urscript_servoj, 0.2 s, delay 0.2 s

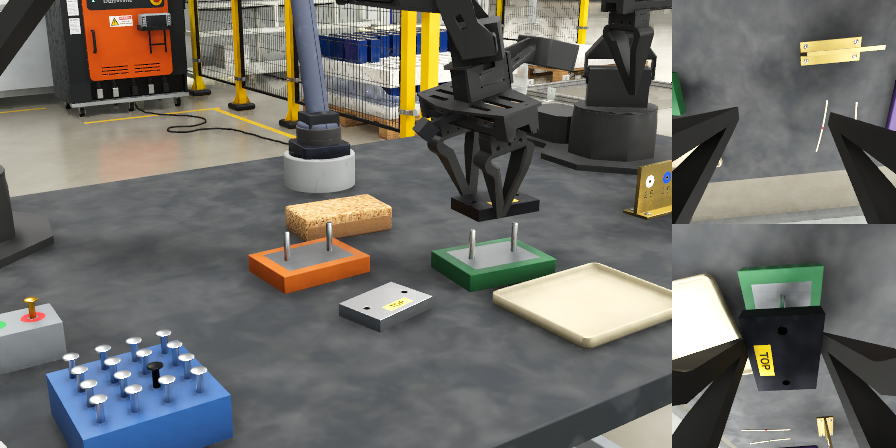R joints 54 44 51 7 75 -37, 384 20 878, 1 21 -98, -100 0 -1, 50. L joints 37 3 96 -1 83 36, 355 256 972, -2 4 -100, 0 100 4, 66. Camera 1015 -413 1102, -87 38 -31, 40 92 -1
servoj([0.9454, 0.7696, 0.8828, 0.1218, 1.3113, -0.6516]) # right
rq_move(63) # right
servoj([0.6387, 0.0539, 1.6791, -0.0190, 1.4442, 0.6368]) # left
rq_move(0) # left

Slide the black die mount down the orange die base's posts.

servoj([0.9412, 0.7398, 0.8971, 0.1212, 1.3253, -0.6540]) # right
rq_move(78) # right
